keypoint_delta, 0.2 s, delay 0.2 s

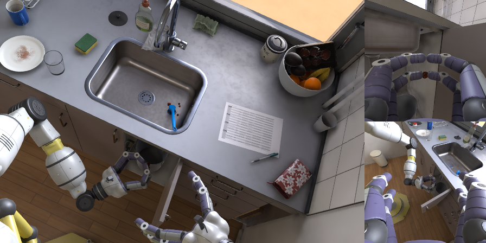R 138 1082 177, -54 56 62, 73 -4 68, 202, tips 29 -117 235, 29 116 235, -29 116 235, -29 -116 235. L 75 1499 441, 82 -19 54, 54 -4 -84, 1, tips 29 15 208, 29 -12 207, -29 -19 210, -29 20 210. Camera 2117, 15 90 40, 99 -16 0

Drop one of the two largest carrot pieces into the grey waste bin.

R500500500500500500500500500 L531579537496524516487523521t500500500i500499501m500506497r500494497
